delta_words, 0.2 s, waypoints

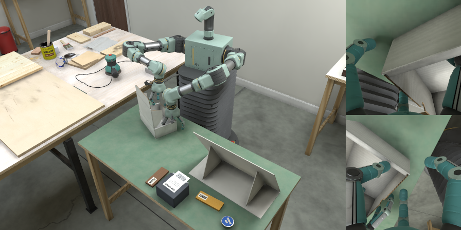R -145 1151 1606, -9 99 -6, 81 10 57, 72, tips 0 -34 145, 43 25 147, -42 25 146. L -48 1214 1447, 5 99 10, -87 9 -49, 106, tips 0 62 147, 52 -30 147, -52 -30 147. Base. Camera 1236, -3 62 79, 100 4 0

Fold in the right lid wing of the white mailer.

R left 21 down 8 near 4 tipaway 1 ccw 5 tipright 2 open 15t500477503i501500500m500500500 L right 5 down 8 away 1 tipaway 2 tipright 3 close 15t500490501i500500500m500500500 B500500500
